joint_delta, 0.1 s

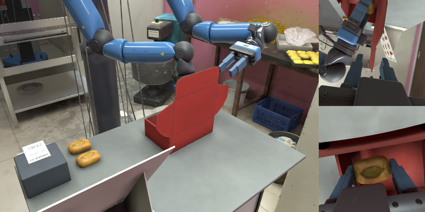R joints -32 22 74 -9 -81 30, 565 49 116, 31 1 -95, 4 -100 0, 69. L joints 16 30 69 66 -107 93, 599 159 273, 3 -90 -42, 100 3 0, 36. Torso joints 845. Base. Camera 1125 -506 604, -70 51 -50, 59 81 0

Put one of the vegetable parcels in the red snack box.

R501508420498573511495 L500500501500500500500 B500500500
